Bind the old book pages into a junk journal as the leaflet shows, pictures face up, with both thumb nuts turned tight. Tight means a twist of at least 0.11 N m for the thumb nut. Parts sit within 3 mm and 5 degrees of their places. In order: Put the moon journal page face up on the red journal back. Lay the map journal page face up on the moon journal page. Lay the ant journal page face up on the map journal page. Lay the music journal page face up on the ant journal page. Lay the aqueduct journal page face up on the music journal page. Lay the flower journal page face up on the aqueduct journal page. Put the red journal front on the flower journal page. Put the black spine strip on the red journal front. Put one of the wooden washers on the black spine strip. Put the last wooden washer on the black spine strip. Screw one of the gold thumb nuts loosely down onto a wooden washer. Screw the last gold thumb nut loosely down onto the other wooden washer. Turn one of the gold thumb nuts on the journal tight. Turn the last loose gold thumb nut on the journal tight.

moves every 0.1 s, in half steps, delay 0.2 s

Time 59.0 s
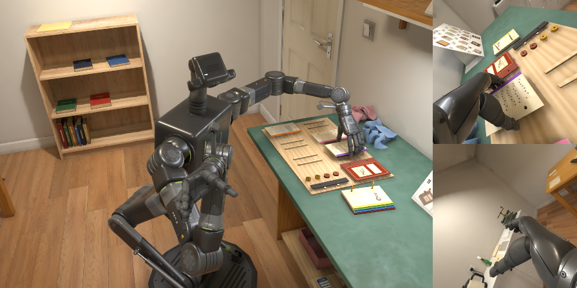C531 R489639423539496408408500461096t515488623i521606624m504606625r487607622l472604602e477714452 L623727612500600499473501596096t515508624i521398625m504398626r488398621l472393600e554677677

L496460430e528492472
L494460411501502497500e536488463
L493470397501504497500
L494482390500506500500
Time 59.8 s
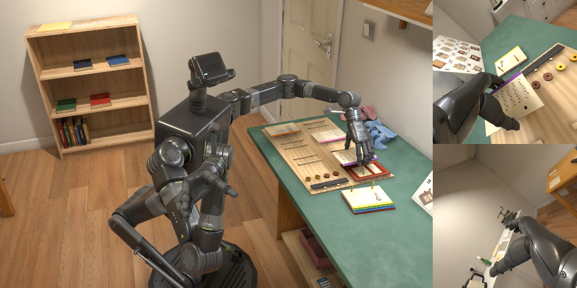C531 R489639423539496408408500461096t515488623i521606624m504606625r487607622l472604602e477714452 L623719577500600499478501597096t515508624i521398625m504398626r488398621l472393600e569676660

L494498390499508498500
L495498389500506500500
L494498390500506500500
L494498399499506498500
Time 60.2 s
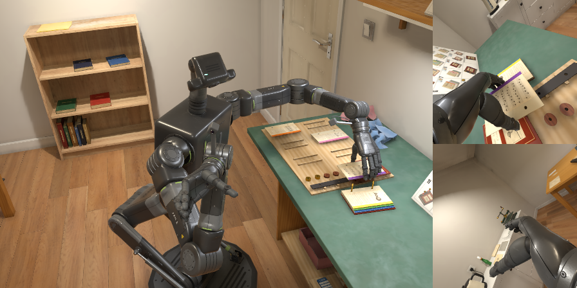C531 R488639423539496408408500461096t515488623i521606624m504606625r487607622l472604602e477714452 L622719557500600499482501598096t515508624i521398625m504398626r488398621l472393600e576676648

L494498422497504499500
L497498451e508496454
L498498473500502500500
L499496487
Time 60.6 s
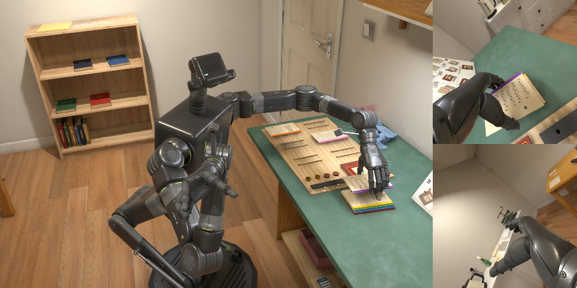C531 R488639422539496408408500461096t515488623i521606624m504606625r487607622l472604602e477714452 L622720538500600499485501599096t515508624i521398625m504398626r488398621l472393600e581676631

L498498497
hold
hold
hold
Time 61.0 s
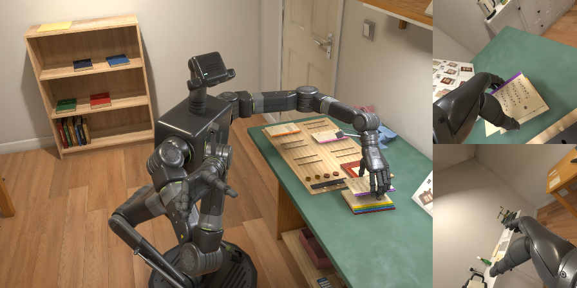C531 R488639423539496408408500461096t515488623i521606624m504606625r487607622l472604602e477714452 L622720536500600499486501599096t515508624i521398625m504398626r488398621l472393600e581675627

hold
L498498501
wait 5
L498498504
hold
hold
hold
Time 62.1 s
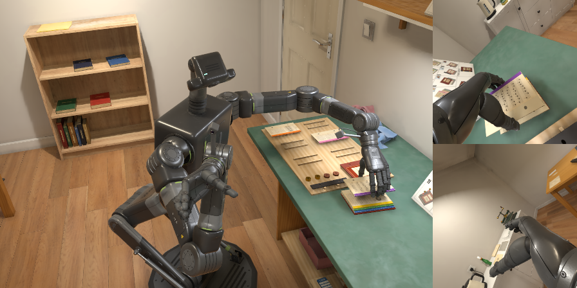C531 R488639423539496408408500461096t515488623i521606624m504606625r487607622l472604602e477714452 L622720536500600499486501599096t515508624i521398625m504398626r488398621l472393600e581676627

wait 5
L498504501
L497508499498500501500
L497510499
L498508501
L498506501
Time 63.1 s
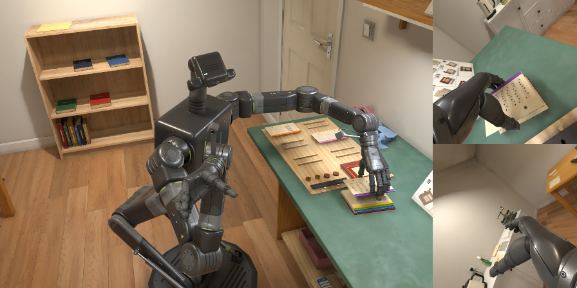C531 R488639423539496408408500461096t515488623i521606624m504606625r487607622l472604602e477714452 L622721536499600499486501599096t515508624i521398625m504398626r488398621l472393600e581677627

L499504503
L498504501
L498504501
L498502501
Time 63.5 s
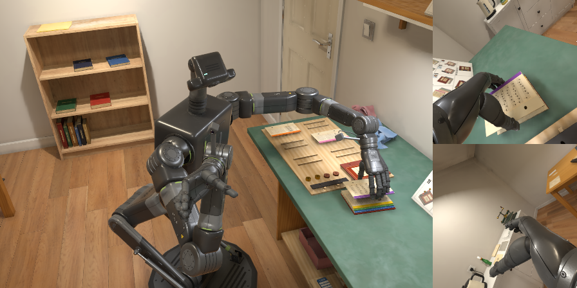C531 R488639423539496408408500461096t515488623i521606624m504606625r487607622l472604602e477714452 L622723536499600499486501599096t515508624i521398625m504398626r488398621l472393600e581677627

hold
hold
L498510501
L498522501
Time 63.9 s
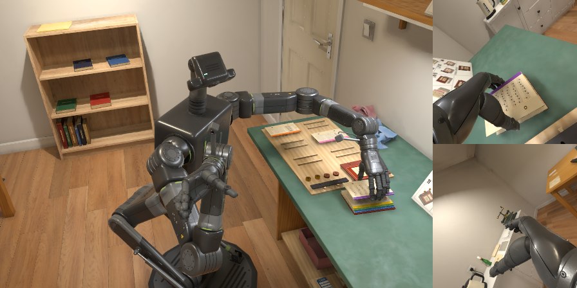C531 R488639423539496408408500461096t515488623i521606624m504606625r487607622l472604602e477714452 L622724536499600498486501599096t515508624i521398625m504398626r488398621l472393600e581678627

L498530501
L498526501t499495501i500503501m500501500
L498514501t500498500i500501500r500501500
Lt500501500i500499500m500499500r500499500
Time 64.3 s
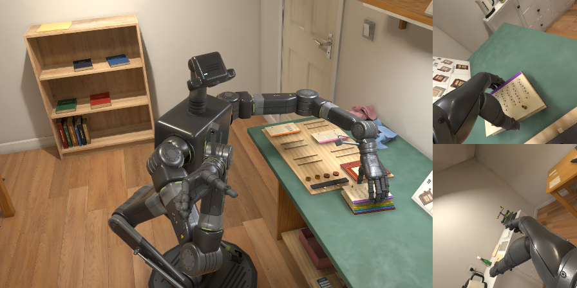C531 R488639423539496408408500461096t515488623i521606624m504606625r487607622l472604602e477714452 L622728536499600499486501599096t515508624i521398625m504398626r488398621l472393600e581680627

Lt500501500m500498500r500498500l500498499
Lt500502500i500498499m500497500r500497500l500497498
Lt500502500i500498499m500497500r500497500l500497498
Lt500505498i500495498m500495498r500495499l500496497
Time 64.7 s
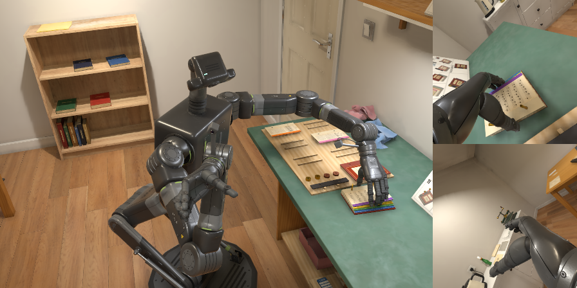C531 R488639423539496408408500461096t515488623i521606624m504606625r487607622l472604602e477714452 L622730536499600498486501599096t515510623i521396625m504397626r488397621l472392600e581681627

Lt500503499i500494498m500497499l500496497
Li500495498l500499499
Lr500499500l500502501
Ll500504503
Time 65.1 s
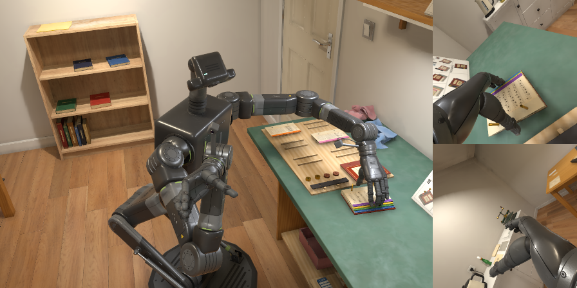C531 R488639423539496408408500461096t515488623i521606624m504606625r487607622l472604602e477714452 L622730536499600498486501599096t515515622i521394624m504392624r487392620l472388597e581681627

Ll500504503
Ll500504503
hold
L498486501
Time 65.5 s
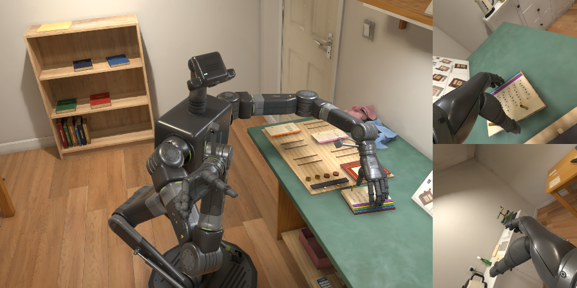C531 R488639423539496408408500461096t515488623i521606624m504606625r487607622l472604602e477714452 L622730536499600498486501599096t515514622i521393623m504392625r487391621l472393600e581681627

L498462501
L493442516
L481438543500498500500e496468544
L469450574t500498501r500503501l500502501e487472577
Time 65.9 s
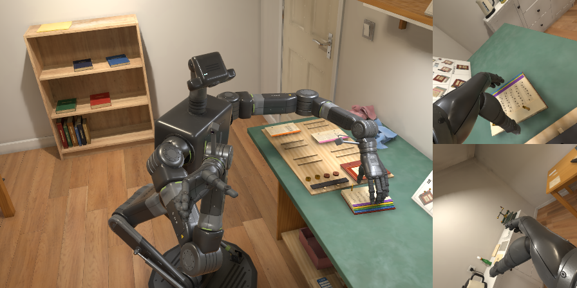C531 R488639423539496408408500461096t515488623i521606624m504606625r487607622l472604602e477714452 L622725536499600498486502599096t515514622i521393623m504392625r487391621l472394601e581680627

L458474594500498500500t500489503i500505502m500503501e476486598
L453492606500498500500t500497501i500502501m500502501r500501501
L452500607501496502500t500491503i500504502m500504501r500501500l500501501
L452502607501496502500t500503499i501500500m500501500
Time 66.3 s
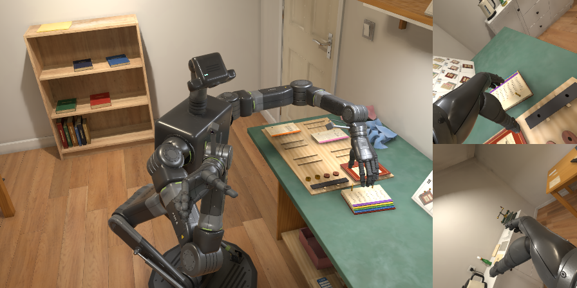C531 R488639423539496408408500460096t515488623i521606624m504606625r487607622l472604602e477714452 L615717551500600498485502599096t515509624i521395624m504394625r488394621l472396602e578675641

L452502604
L452504607500498500500i500499500
L452506607501498502500i500498499
L452506607501496502500
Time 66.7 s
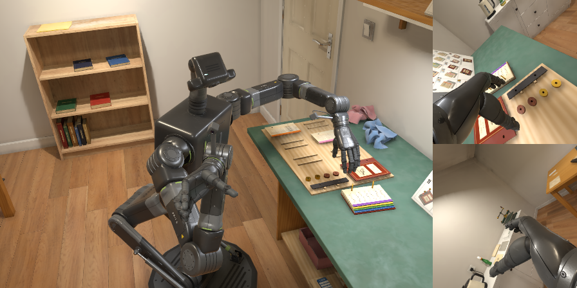C531 R488639423539496408408500460096t515488623i521606624m504606625r487607622l472604602e477714452 L604718575500600498482502598096t515510623i521398625m504395625r488395621l472397603e564676667

L452506607
L453506606500498500500
L453506606500498500500
L453506606501496502500
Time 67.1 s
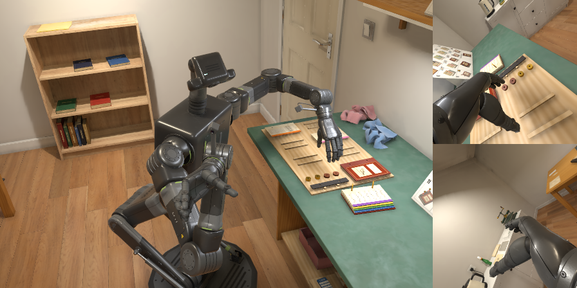C531 R488639423539496408408500460096t515488623i521606624m504606625r487607622l472604602e477714452 L595719594500600498480502598096t515511623i521396624m504395625r488395621l472397603e551675680

L452506604e394494553
L452506607503498501500e391500543
L450506605500498500500
L450508605501496502500
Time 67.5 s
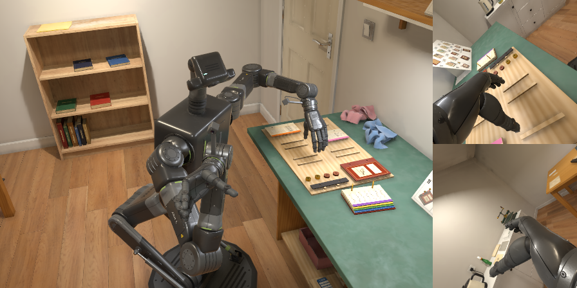C531 R488639423539496408408500461096t515488623i521606624m504606625r487607622l472604602e477714452 L584721618501600498478502598096t515511623i521396624m504395625r488395621l472397603e524673694

L454506603
L455506605500496500500
L453506606e404508503
L454506603503498501500e416510498
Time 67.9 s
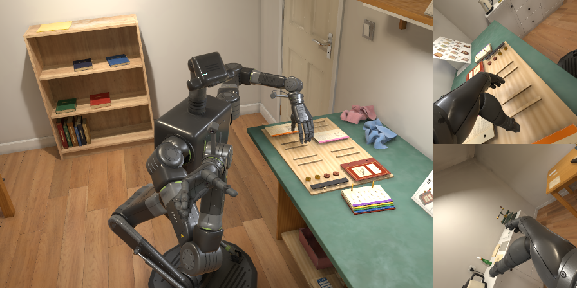C531 R488639423539496408408500461096t515488623i521606624m504606625r487607622l472604602e477714452 L575723637500600498476502597096t515511623i521396624m504395625r488395621l472397603e507673697

L455506601503498501500e427508494
L462504585501496502500e440504493
L471502561
L485500537
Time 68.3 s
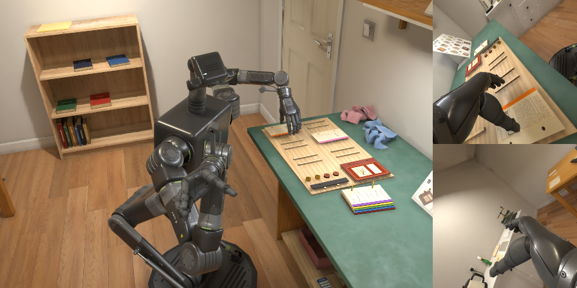C531 R488639423539496408408500461096t515488623i521606624m504606625r487607622l472604602e477714452 L566724658501600498474502597096t515511623i521396624m504395625r488395621l472397603e489674697

L493500520
L498500508
hold
hold
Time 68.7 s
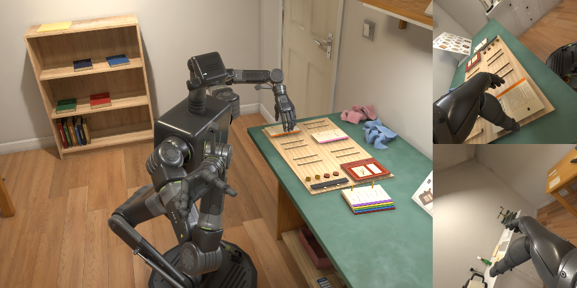C531 R488639423539496408408500461096t515488623i521606624m504606625r487607622l472604602e477714452 L562725665500600498473502596096t515511623i521396624m504395625r488395621l472397603e483675696

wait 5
L502498496
hold
hold
hold
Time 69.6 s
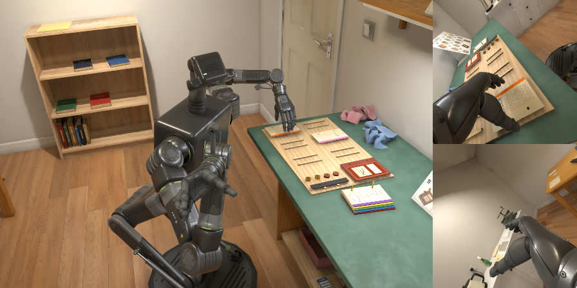C531 R488639423539496408408500461096t515488623i521606624m504606625r487607622l472604602e477714452 L562725665500600498473502596096t515511623i521396624m504395625r488395621l472397603e483675696

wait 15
L502512499
L504526500
L503532501
L502526499
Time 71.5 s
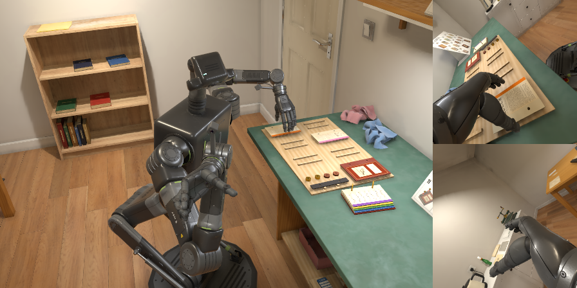C531 R488639423539496408408500461096t515488623i521606624m504606625r487607622l472604602e477714452 L562725665500600498473502596096t515511623i521396624m504395625r488395621l472397603e483675696

L499516498
L499508498
hold
L502498499
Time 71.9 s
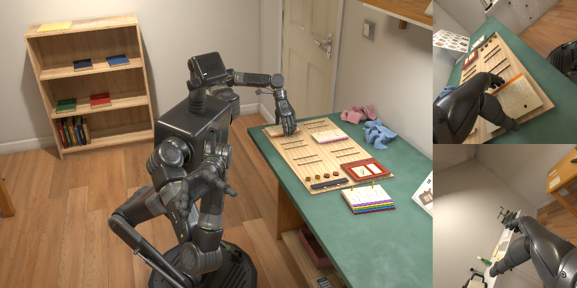C531 R488639423539496408408500461096t515488623i521606624m504606625r487607622l472604602e477714452 L563731665500600498473502596096t515511623i521396624m504395625r488395621l472397603e484676696

Lt500493501i500506501m500503500r500503500l500502501
Lt500491501i500508501m500505500r500506500l500503502
Lt500492501i500507501m500505500
Lt500499500i500501500m500505500r500506500l500505503
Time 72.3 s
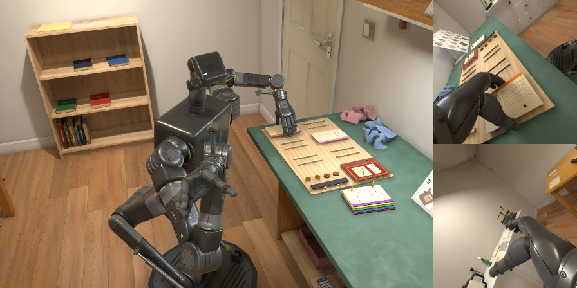C531 R488639423539496408408500461096t515488623i521606624m504606625r487607622l472604602e477714452 L563732665500600498473502596095t515507624i521399625m504397625r488396621l472398604e484676696

Lm500505500r500505500
Lt500495501i500503501m500501500r500506500l500505502
Lt499492501m500499500r500501500
Li500503500r500501500
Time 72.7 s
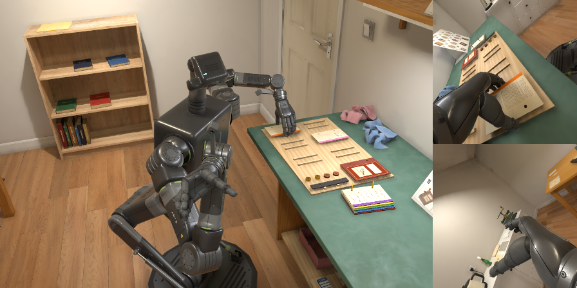C531 R488639423539496408408500461096t515488623i521606624m504606625r487607622l472604602e477714452 L563732665500600498473502596091t516507624i521401625m504402625r488403621l472403606e484676696

hold
Lm500501500
Lr500502501
L499496498
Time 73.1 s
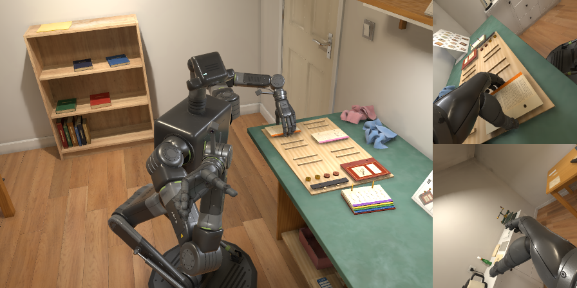C531 R488639423539496408408500461096t515488623i521606624m504606625r487607622l472604602e477714452 L563732665500600498473502596089t515505624i521402625m504400625r487402621l472406607e484676696

hold
hold
Lr500501500
L501496497
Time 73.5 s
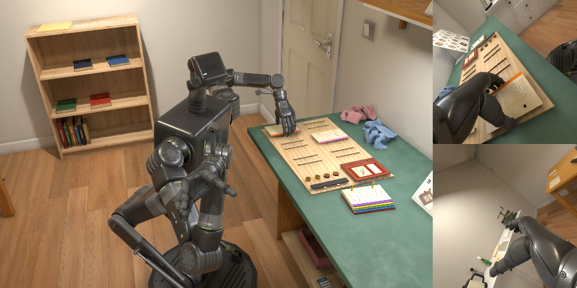C531 R488639423539496408408500461096t515488623i521606624m504606625r487607622l472604602e477714452 L563731665500600498473502596089t515505624i521401625m504401625r487401621l472406607e484676696

L501494497
L501488497
L500482500
L500480500
L499480498
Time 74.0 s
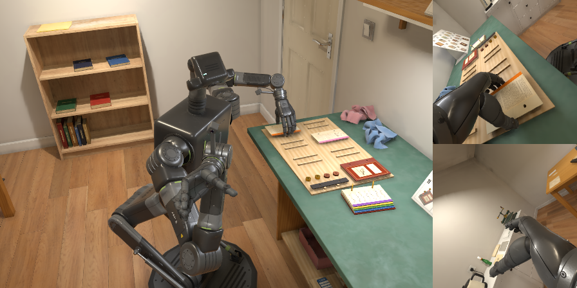C531 R488639423539496408408500461096t515488623i521606624m504606625r487607622l472604602e477714452 L563730665500600498473502596089t515505624i521401625m504401625r487401621l472406607e484675696

hold
hold
hold
L502504499
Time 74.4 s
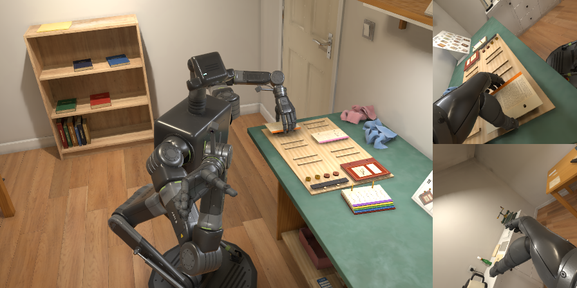C531 R488639423539496408408500461096t515488623i521606624m504606625r487607622l472604602e477714452 L563727665500600498473502596089t515505624i521401625m504401625r487401621l472406607e484675696

L502512499
L501516497
L499516498t500496501
Lt500499500i500501500m500501500r500501500
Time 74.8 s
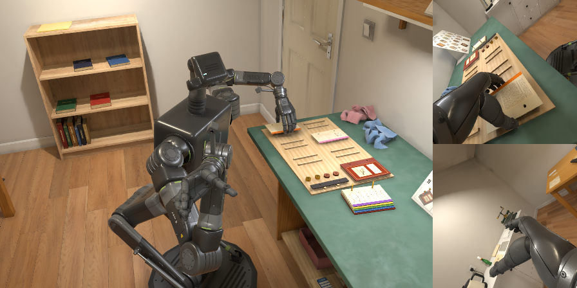C531 R488639423539496408408500461096t515488623i521606624m504606625r487607622l472604602e477714452 L563729665500600498473502596089t515505624i521401625m504401625r487401621l472406607e484675696

Lt500501500i500499500m500499500r500499500
L501498497t500501500i500498500m500498500r500498500l500498500
Lt500501500i500497500m500497500r500497500l500497499
Lt500502500i500497500m500497500r500497500
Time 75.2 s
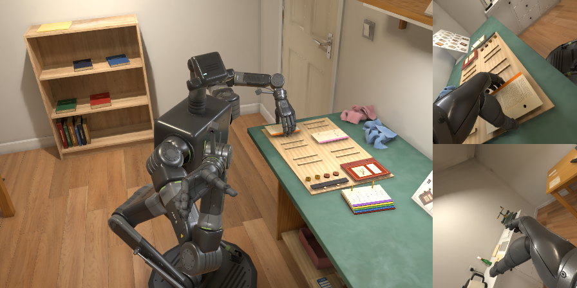C531 R488639423539496408408500461096t515488623i521606624m504606625r487607622l472604602e477714452 L563731665500600498473502596091t515506624i521401625m504400625r487401621l472406607e484675696

Lt500505499i500495500m500494500r500495500l500495498
Lm500496500l500493496
Lt500503500m500499500l500492496
Li500501500l500495497
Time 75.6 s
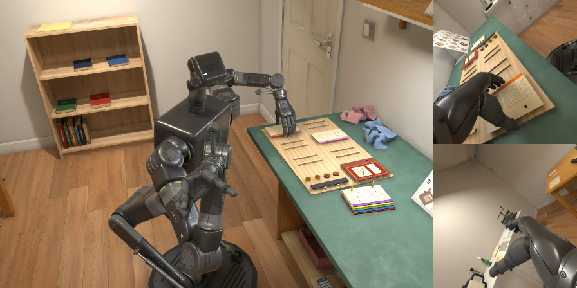C531 R488639423539496408408500461096t515488623i521606624m504606625r487607622l472604602e477714452 L563731665500600498473502596096t515510623i522395624m504395625r487396621l472402606e484675696

hold
Lt500499500
Ll499498499
hold
hold
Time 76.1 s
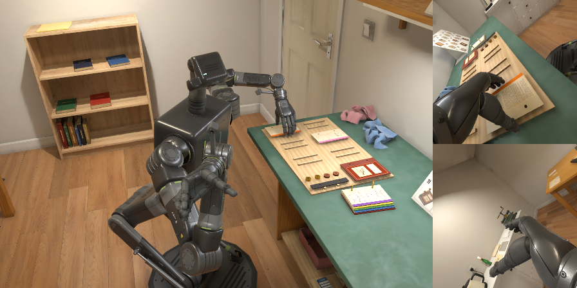C531 R488639423539496408408500461096t515488623i521606624m504606625r487607622l472604602e477714452 L563731665500600498473502596096t515512623i521396624m504395625r487395621l473399604e484675696

hold
hold
L500486500
L500472500502500499500
L499468498
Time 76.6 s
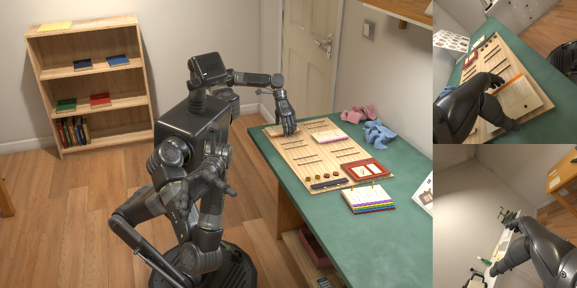C531 R488639423539496408408500461096t515488623i521606624m504606625r487607622l472604602e477714452 L563731665500600498473502596096t515511623i521396624m504395625r487395621l472397603e484675696

L499474498
L501484497
L502490499
hold
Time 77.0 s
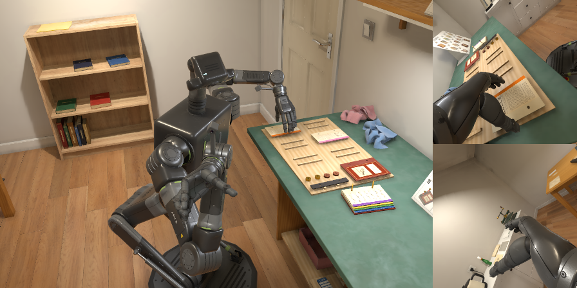C531 R488639423539496408408500461096t515488623i521606624m504606625r487607622l472604602e477714452 L563726665501600499473501596096t515511623i521396624m504395625r487395621l472397603e484674696

hold
L499498498
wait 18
L499512498
L499524498
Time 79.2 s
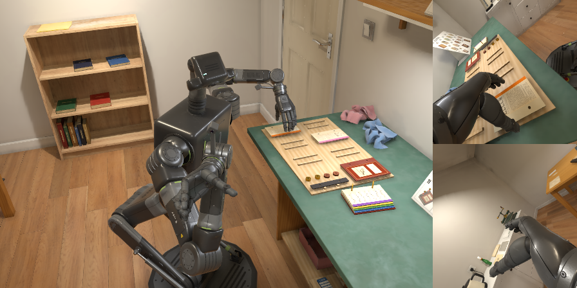C531 R488639423539496408408500461096t515488623i521606624m504606625r487607622l472604602e477714452 L563725665501600499473501596096t515511623i521396624m504395625r487395621l472397603e484674696

L501528497
L502524499
L499518498
L499508498
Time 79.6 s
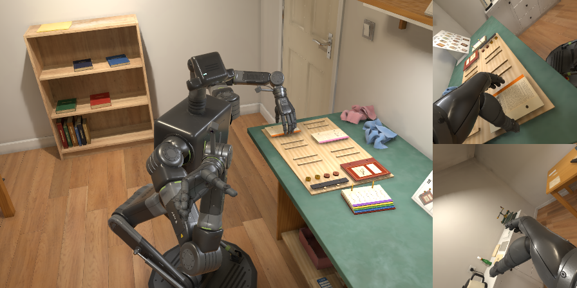C531 R488639423539496408408500461096t515488623i521606624m504606625r487607622l472604602e477714452 L563729665501600499473501596096t515511623i521396624m504395625r487395621l472397603e484675696

L501502497
hold
Lt500490501i500509501m500505500r500506500l500504502
hold
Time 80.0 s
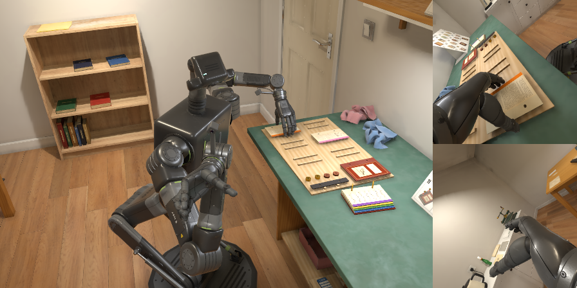C531 R488639423539496408408500461096t515488623i521606624m504606625r487607622l472604602e477714452 L563731665501600499473501596096t515511623i521396624m504395625r487395621l472397603e484675696

Li500508501m500505500r500506500l500504502
Lt500498500i499501500m500505500r500505500l500502501
Lt500499501m500501500r500501500
Lt500493501i500505501r500501500l500502501
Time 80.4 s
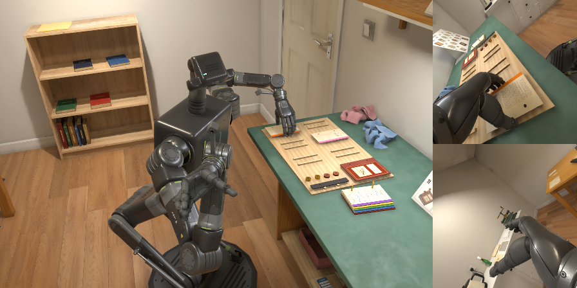C531 R488639423539496408408500461096t515488623i521606624m504606625r487607622l472604602e477714452 L563731665501600499473501596089t515504624i522401625m504400625r487400621l472403606e484675696

Lr500501500
L500496500
hold
Lt499493501
hold
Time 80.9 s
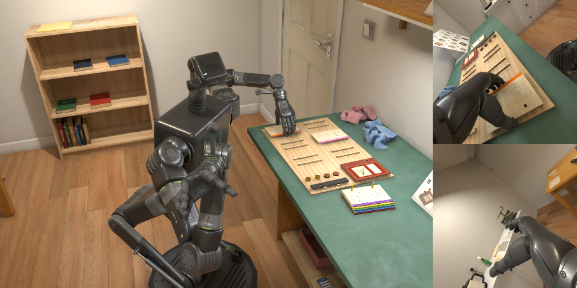C531 R488639423539496408408500461096t515488623i521606624m504606625r487607622l472604602e477714452 L563731665501600499473501596089t515504624i521401625m504400625r487401621l472406607e484675696

hold
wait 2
L499496498
L499494498
L501490497
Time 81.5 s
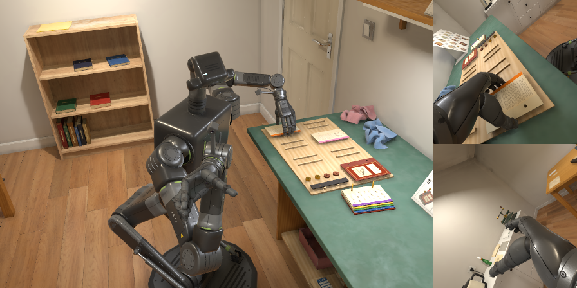C531 R488639423539496408408500461096t515488623i521606624m504606625r487607622l472604602e477714452 L563731665501600499473501596089t515504624i521401625m504400625r487401621l472406607e484675696

L501486497
L501482497
L499480498e497504499
L499484498
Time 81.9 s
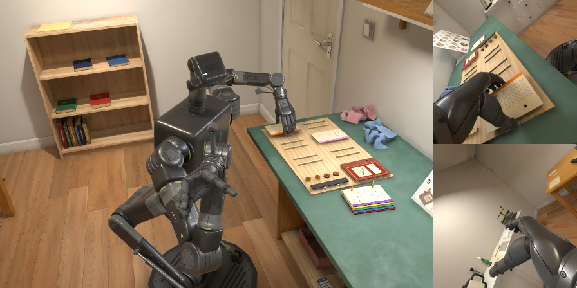C531 R488639423539496408408500461096t515488623i521606624m504606625r487607622l472604602e477714452 L563729665501600499473501596089t515504624i521401625m504400625r487401621l472406607e484675696

L499490498
hold
hold
hold
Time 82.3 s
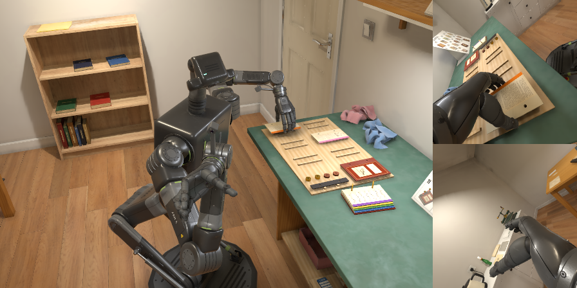C531 R488639423539496408408500461096t515488623i521606624m504606625r487607622l472604602e477714452 L563727665501600499473501596089t515504624i521401625m504400625r487401621l472406607e483675696

L502506499
L502512499
L501516497
L501516497t500495501i500503501
Lt500498500i500501500r500501500
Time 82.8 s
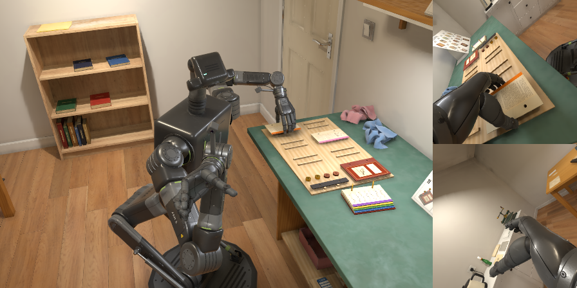C531 R488639423539496408408500461096t515488623i521606624m504606625r487607622l472604602e477714452 L563729665501600499473501596089t515504624i521401625m504400625r487401621l472406607e484675696

Lt500501500i500499500m500499500r500499500
L499498498t500501500i500499500m500498500r500498500l500499499
Lt500502500i500498500m500497500r500497500l500498499
Lt500502500i500498500m500497500r500497500l500497499
